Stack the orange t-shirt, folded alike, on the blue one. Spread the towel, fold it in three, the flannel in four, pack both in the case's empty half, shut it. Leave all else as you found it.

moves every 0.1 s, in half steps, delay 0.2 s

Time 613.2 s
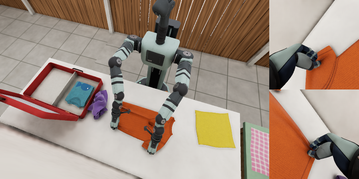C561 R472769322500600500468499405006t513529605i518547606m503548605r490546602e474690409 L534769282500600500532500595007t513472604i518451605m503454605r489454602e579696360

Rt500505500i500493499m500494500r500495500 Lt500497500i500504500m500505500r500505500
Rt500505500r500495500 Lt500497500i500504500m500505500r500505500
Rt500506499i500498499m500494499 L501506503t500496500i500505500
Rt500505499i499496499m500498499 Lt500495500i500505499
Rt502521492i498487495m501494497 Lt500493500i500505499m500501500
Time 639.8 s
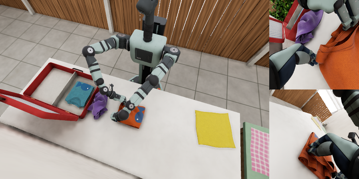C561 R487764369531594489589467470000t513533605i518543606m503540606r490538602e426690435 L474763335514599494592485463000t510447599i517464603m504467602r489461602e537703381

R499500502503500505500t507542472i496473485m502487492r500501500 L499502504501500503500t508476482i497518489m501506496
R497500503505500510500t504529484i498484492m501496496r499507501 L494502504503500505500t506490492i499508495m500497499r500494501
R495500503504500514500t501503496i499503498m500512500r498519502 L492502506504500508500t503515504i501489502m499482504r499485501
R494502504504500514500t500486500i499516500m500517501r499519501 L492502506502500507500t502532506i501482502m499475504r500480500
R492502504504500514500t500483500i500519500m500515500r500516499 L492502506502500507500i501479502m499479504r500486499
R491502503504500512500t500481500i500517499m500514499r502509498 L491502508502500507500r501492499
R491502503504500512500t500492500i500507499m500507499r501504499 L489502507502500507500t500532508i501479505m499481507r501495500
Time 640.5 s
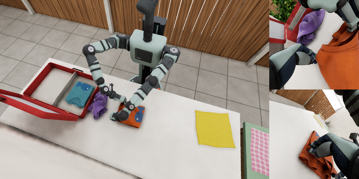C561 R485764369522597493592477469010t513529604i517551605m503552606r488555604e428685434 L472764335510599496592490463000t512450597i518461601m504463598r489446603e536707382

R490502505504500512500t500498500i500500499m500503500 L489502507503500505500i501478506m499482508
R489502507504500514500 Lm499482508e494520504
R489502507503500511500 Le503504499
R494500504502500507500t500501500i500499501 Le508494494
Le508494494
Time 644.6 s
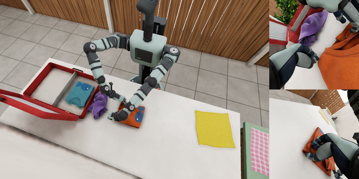C561 R481764371509600497594490468030t513518604i518561606m503561605r489561602e431680433 L469764336505600498593494463000t512453596i517463598m504463595r490439603e536709382

R497502503501500503500 Lt501532508i502474507m499474510r500493500
R496502505501500503500 L504500501t501536508i500471507m499475509r500490500
R497502503 L504500501502500501500t501539508i501469507m499470509r500489499
R497502503501500504500 Lt500543508i501467507m499467508r500488499
R497502503 Li501461507m499465509r500488500
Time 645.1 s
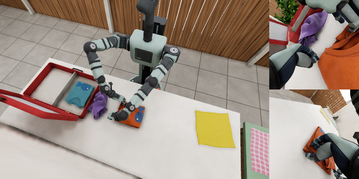C561 R479764371507600498594493468030t513518604i518561606m503561605r489561602e432679433 L469764336505600498593495463000t512453596i517462598m504461595r490435603e536710382

R497502503501500504500 L503500503499500502500t499546509i501459508m499464510r500488500
R497502503 Lt498552509i501458509m499464511r500489500
R497500503501500503500 Lt498554509i503452507m499459511r500489500
R497500503501500503500 L505500504t500554508i501455507m499459511r500491500
R497502503 Lt499555508i503452504m498459511
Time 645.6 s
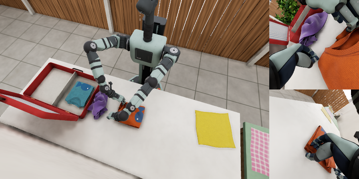C561 R478765371504600499595496468030t513518604i518561606m503561605r489561602e432678433 L469764336504600498593496463000t512452596i517462600m504457595r490417602e536709381

R497502503501500504500 Lt502530497i498481496m501477500
R497502503 Lm501490499
R497502503 L503500503501500503500
R497502503501500503500
R497502503 L504500501
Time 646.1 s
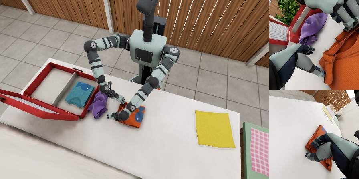C561 R477765372501600499595499468030t513518604i518561606m503561605r489561602e433677433 L470764336504600498593496463081t512509604i518412604m503411606r490410602e537707381

hold
R499502502499500502500
hold
hold
hold
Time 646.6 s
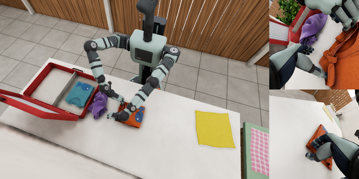C561 R476765372500600500595500468030t513518604i518561606m503561605r489561602e433676433 L470764336503600499593497463081t512510603i517411604m503410605r490410602e538707381

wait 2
R499486502 L503488503499500502500t500493501i500508501m500504500r500503500
R499472504500502500500 L503474503501500503500t500489501i500511501m500507500r500507500
R500460506500506500500 L504462501501500504500t500487501i500513501m500510500r500510500
R502456507500508500500 L505460504501500504500t500488500i500512500m500511500r500511500
R502456507500510500500 L508460503501500504500t500496500i500506500m500511500r500511500
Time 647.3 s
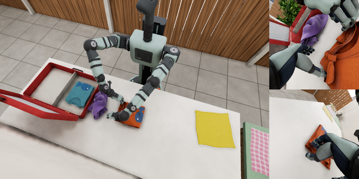C561 R475761373500600500594500467030t513518604i518561606m503561605r489561602e433673436 L470760336502600499593498463072t513502605i517420605m503415605r490415602e539704380

R504460508500512500500 L510466501t500495500i500504500m500505500r500504500
R506464508500516500500 L517472499m500505500r500504500
R509466510500520500500 L528474497t500494500i500503500m500500499r500506500
R515468513500526500500e492484529 L542474493t501485499i500508500m500503500r500507500
R516472514500530500500 L551476492t500499500i501500500r500501500
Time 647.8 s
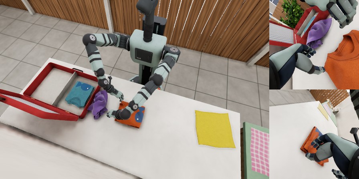C561 R476750374500600500590500456030t513518604i518561606m503561605r489561602e432667442 L472751336499600500593501463052t513493605i517429605m503427605r490426602e545694378

R516476514500532500500 L554482491t500503500i500498500r500499500
R516482514500530500500 L551486492
R515488511500524500500 L544492494
R511492510500518500500 L535496495
R506496506500510500500 L520498498
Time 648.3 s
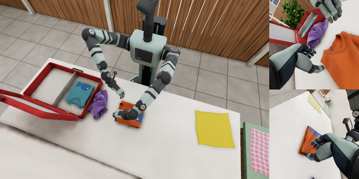C561 R480744377500600499575500434030t513518604i518561606m503561605r489561602e431663449 L484746333499600500593501463049t513491605i517430605m503429605r490429602e556686375

hold
hold
hold
L501502503
R504502499500502500500t500499500i500501500m500501500r500501500 L504502501t500498500i500502500m500502500r500502500
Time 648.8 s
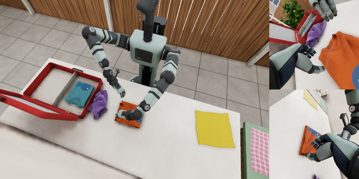C561 R481743378500600499571500429030t513518604i518561606m503561605r489561602e431662449 L488745332499600500593501463050t513491605i517429605m503429605r490429602e558685375

R517502493500510500500 L513502498t500495500i500505500m500505500r500505500
R532502486500518500500 L523502495i500505500
R547504478502528501500 L534502492500498500500t500495500i500505500m500505500r500505500
R556506472502534501500 L541504491t500496500i500505500m500505500r500505500
R559508469500536500500 L544506489500496500500t500496500m500505500
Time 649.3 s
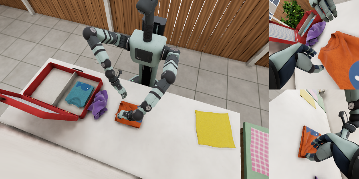C561 R486743375500600500562500421032t513517604i518562606m503562605r489562602e436660445 L491746331499600500593501463040t513487605i517434605m504434605r490434602e560684374

R559510469498536499500 L539510492t500490498i500506499m500503499
R556512470500536500500 L536510493500498500500t499500500i500501500m500501500
R556514472500536500500 L534512492500498500500t500496500i500502500m500502500
R554516472500534500500e570504456 L534514492t500503501i500498501m500500501
R551518473500534500500e571508458 L532516494500498500500
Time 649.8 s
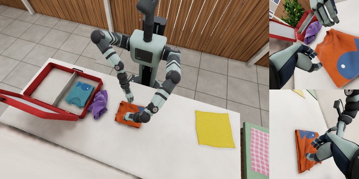C561 R501745367500600500533500406032t513517604i518562606m503562605r489562602e453658433 L501748329499600500594501466030t512482604i517439605m504438605r490438602e567682373

R549518474500534500500e574512462 L527518496500496500500m500499500
R549520474499534502500 L524520498
R551528475500534500500 L525524496500498500500
R551538475498534499500 L524532498500498500500
R547550474498534499500 L522542499
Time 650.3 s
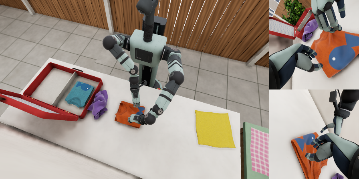C561 R514750359500600500504500400032t513517604i518562606m503562605r489562602e473662423 L509752327499600500595501468032t513483605i517438606m504438605r490438602e572683372

R539558477500530500500e563558462 L517550499500498500500
R523560487500520500500e534564463 L508554501
R509556497500510500500e508558471 L502550501
R499548502e493550477 L497544503
R499536502497502501500e491540482 L499532504
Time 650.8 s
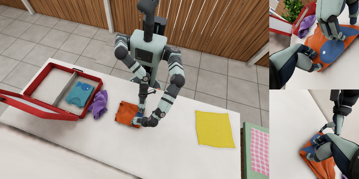C561 R522764354500600500482500402032t513517604i518562606m503562605r489562602e486676414 L512765326499600500595501469032t513483605i517438606m504438605r490438602e573689370

R499520502e493524489 L499518504
Ri500501500 L501512503
hold
Li501500500
L501510503
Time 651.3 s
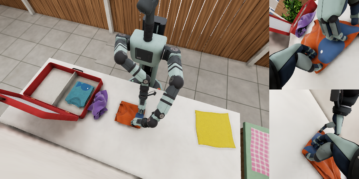C561 R523768354499600498481498402031t512517604i518561605m503561605r489562602e484681412 L512768326498600500595502469031t513483605i518439605m504439605r490438602e572691370

Rt500502500i500499500m500500501r500498500 Lt500498500i500502500m500501501r500502500
R497510501t500505500i500496500m500496500r500494500 L499510504t500494500i500505500m500504501r500505500
R497510497e491514495 L496510505m500504500r500505500
R497512497i500496500m500496500r500494500e487518494 L494510504t500494500i500505500m500505500r500505500
R497512497t500505500i500496500m500496501r500494500e489516494 L494510504t500494500i500506500m500505500r500505500
R497510497i500496500r500494500e495510496 L494510504r500505500
R497510495t500505500m500496501r500494500 L494510504t500493499i500506500m500505500r500505500
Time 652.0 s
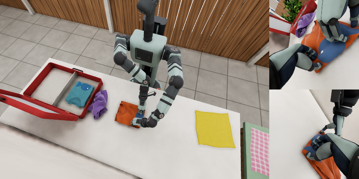C561 R522768353499600498481498402024t512520605i518557605m503556604r489555602e483683411 L511768326498600500595502469023t513479605i518443605m504443605r490443602e572691370

R497512495t500506500i500497501m500496501r500494500 L494510504t500496499i500506500m500505500r500506500
R497512495t500507500i500497501m500496501r500494500 L492510504t500497499i500506500m500505500r500506500
R497510495t500502499i500497500m500496500r500494499 L492510504i500507499m500505500r500506500
R497512495i500495500m500495500r500493499 L494512504i500507499m500505500r500506500
Ri500495500m500495500r500494499 Li500507499m500505500r500506499
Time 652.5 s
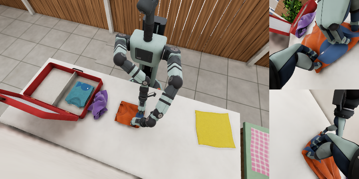C561 R522768351499600499481499402015t512522606i517550605m503550605r489547603e483684411 L509768327499600500595501469016t513479605i517450606m504450605r490451603e570691370

Rr500495500 L499510504m500505500r500506499
Ri500495500m500496500r501496500 Li500506499m500505500r500506499
Ri500495500m500495501 Li500506499m500505500r500505500
Ri500495499m500495500 Lm500505500
Ri500495499m500499500 Lt500490498i500502499m500502499
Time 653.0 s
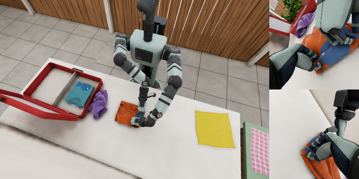C561 R522768350499600499481498402012t512519605i517544606m503544605r489540603e483684410 L508768327499600500595501469012t513481605i518457606m503456606r489459602e570691370

Rt501514498i500494498m500497499 Lt501480495i499507497m500504497
Rt502523494i499491496m501496497 Lt502472491i499510495m501506496
Rt503528491i499487494m501494497 Lt502471490i499510495m501507497
Rt503525491i498487494m501493497
Lt502473490i500510495
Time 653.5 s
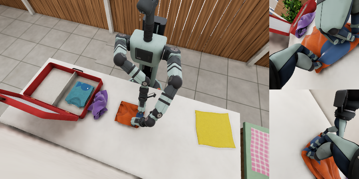C561 R522768350499600499481499402003t512525604i517540605m504541604r490539602e483684410 L509768327499600500595501469003t513477605i516463604m504461604r489461603e570691370

Rt503524491 Lt502472490m500504498
Rt503525491i498487494m500492497
Lt502472490i498512494m500506498
R499510504t503526491
R496502505t503526490i498487493 L497502503
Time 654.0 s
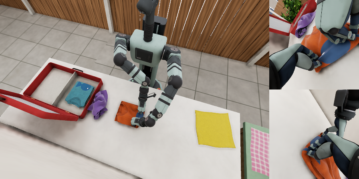C561 R522768350499600499481499402002t513525605i518539604m504540605r490539602e483684410 L509768327499600500595501469002t514476605i518461604m505461604r489461602e570691370

R494490504 L494488504
R492472506t503526490m501492496 L492472506
R489456507 L489456507
R489448507 L489448509
R487450508 L487450508500498500500
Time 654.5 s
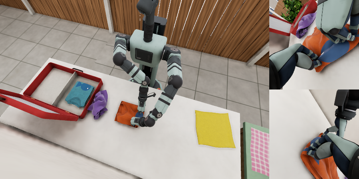C561 R521764350499600500481499402001t513526605i518539605m505540606r490539602e481680412 L508764327499600500595501469001t514475605i518460605m506461605r489461602e570688371

R483452507500498500500 L485452506
R477452507500496500500 L481452506500496500500
R475454511500494500500 L480456508500494500500
R473456512500492500500 L478456509500494500500
R471460511500492500500 L478458509500494500500
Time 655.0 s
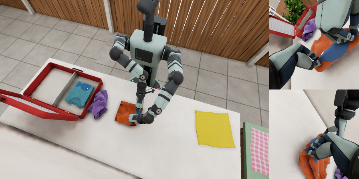C561 R516751352499600499483499402001t513526605i518539604m506540606r490539602e475671416 L504751329499600500596501471001t514475605i518460605m506461605r489461602e570680373

R471464511500494500500 L478464508500492500500
R477472511501494498500 L481472506500494500500
R482478509500494500500 L485480506498496499500
R490490505 L492488506498496499500
R495496503 L497496503500498500500
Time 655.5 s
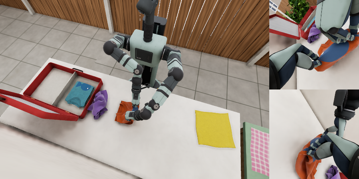C561 R510741354500600500489500401001t513526605i518539604m506540606r490539602e467665421 L499741330499600500597501476001t514475605i518460605m506461605r489461602e568676375

L499500502
hold
hold
hold
hold
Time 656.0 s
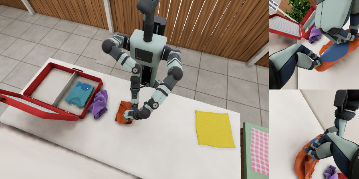C561 R509740354499600500490500401001t513526605i518539604m506540606r490539602e466665422 L498740330499600500597501478001t514475605i518460605m506461605r489461602e568676376

R499502504 L499502502
L497502501
hold
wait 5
R499494502e495500496 L501494503e503496499
R499480502e495486496 L501480503e503482499
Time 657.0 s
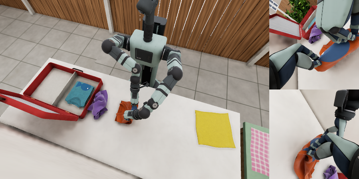C561 R508740355499600500490500401001t513526605i518539604m506540606r490539602e466665422 L497740330499600500597501478001t514475605i518460605m506461605r489461602e567676376

R499464502e496466499 L499462502e500466500
R501450504e499452502 L499450504e497456501
R501448504e501452503 L501446504e499454502
R501454503e499456502 L501454503e498458499
R499458502e500456500 L502458501e498458499
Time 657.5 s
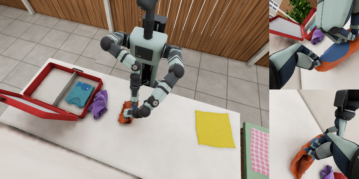C561 R508730355499600500490500401001t513526605i518539604m506540606r490539602e466656422 L497730330499600500597501478001t514475605i518460605m506461605r489461602e568667376

R499460502e500456500 L499460502e498460499
R499456502e500456500 L499456504e498458499
R501456503e500458500 L501456504e498458499
R501462503e499460497 L501462503e498460499
R499474502e499466496 L499474502e497466497
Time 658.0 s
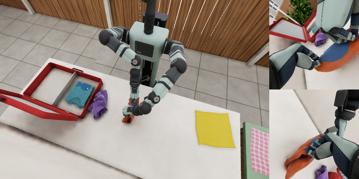C561 R508719355499600500490500401001t513526605i518539604m506540606r490539602e466645422 L497719330499600500597501478001t514475605i518460605m506461605r489461602e568655376

R499490502
hold
hold
hold
L501498503
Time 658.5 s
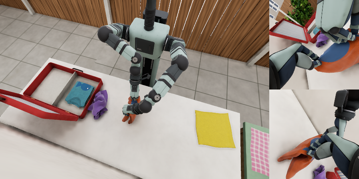C561 R508715355499600500490500401001t513526605i518539604m506540606r490539602e466641421 L497716330499600500597501478001t514475605i518460605m506461605r489461602e568651375

hold
hold
hold
R494484506501496498500 L496484505500496500500
R486468510501492498500 L491466508499492497500
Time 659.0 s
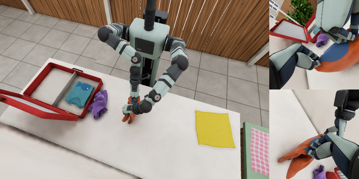C561 R508715355499600500490500401001t513526605i518539604m506540606r490539602e466641421 L497715330499600500597501478001t514475605i518460605m506461605r489461602e568651375

R478452514501488498500 L488450511499488497500
R476446515500486500500 L488446511501486498500
R476448515500482500500 L494448511500482500500
R479458512500480500500 L499456508500480500500
R480462510500478500500 L504460508499478502500
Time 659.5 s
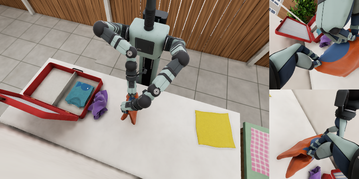C561 R504704357500600500501500400001t513526605i518539605m506540606r490539602e458635428 L495704332500600500599500488001t514475605i518460605m506461605r489461602e568644379

R482466511499476502500 L506466508499476502500
R484468511499472502500 L509468510499472502500
R484470511499470502500 L514470509499470502500
R484472509499470504500 L514472509499470504500
R484476509499470504500 L514476509499470504500
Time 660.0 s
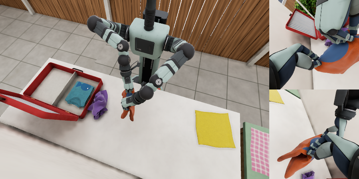C561 R499695360499600500524500403001t514526605i518540605m506540606r490538602e449633435 L497695333499600500599501512001t513474605i518460605m506461605r489461602e574636384

R486480510499468504500 L514480509499468504500
R487482508499468504500 L513482511499468504500e524480516
R485484508497470503500 L511482510499470504500
R485486506497470503500 L511484510499472504500
R485488506499470504500e484510505 L509486510499470502500
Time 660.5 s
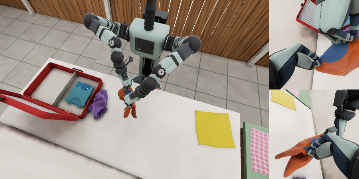C561 R495689361496600498549500413001t515526605i518540605m506539605r490538602e444633439 L500689335496600498592505539001t513474605i518460605m507460606r489461602e580630389

R486488504499472504500 L509488511497470501500
R485490501497472501500 L507488511497472503500
R485490499497472503500 L509490511497472503500
R485492499497472503500 L509490510497472503500
R486492497497470503500 L509490511497472503500
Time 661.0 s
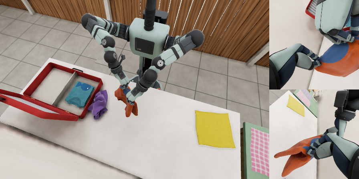C561 R491686361494600495570500429001t516526605i518540605m505539605r490538602e441635441 L502686337494600495579508561001t512474605i518460605m507460606r489461602e582625394

R485494495497470503500 L509492511497470503500
R485496493497472503500 L507494511497470503500
R485498493497474503500 L505496510497474503500
R487498494497478503500 L505498510497478501500
R491498495497482501500 L505500510497482501500
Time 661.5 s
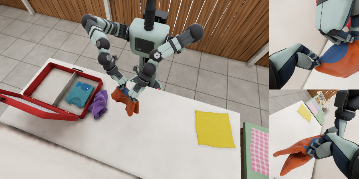C561 R487685359493599491586501449001t516526605i518540605m505539605r490538602e441635439 L504683339493599490561512579001t512474605i518461605m507460606r489461602e581621400

R494500498497486501500 L504500508497486501500
hold
hold
hold
hold
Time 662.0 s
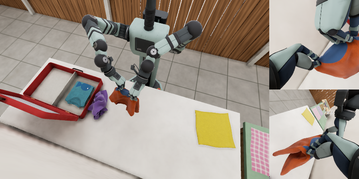C561 R485684358493599488591501458001t516527605i518541605m505539605r490538602e442635439 L505683340493599488552514584001t512474605i518461605m507460606r489461603e579620402

hold
hold
hold
hold
hold
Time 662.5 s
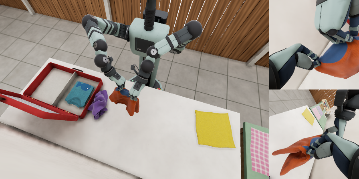C561 R485684358493599488591501458001t516527605i518541605m505539605r490538602e442635439 L505683340493599488552514584001t512474605i518461605m507460606r489461603e579620402

hold
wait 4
B500496501
B499489502
B498481505
B498473506
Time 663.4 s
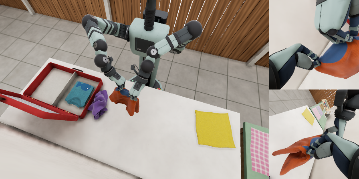C561 R485684358493599488591501458001t516527605i518541605m505539605r490538602e441635439 L505683340493599488552514584001t512474605i518461605m507460606r489461603e578620403

B498465508
B497458510
B496452512
B496446512
B496441513
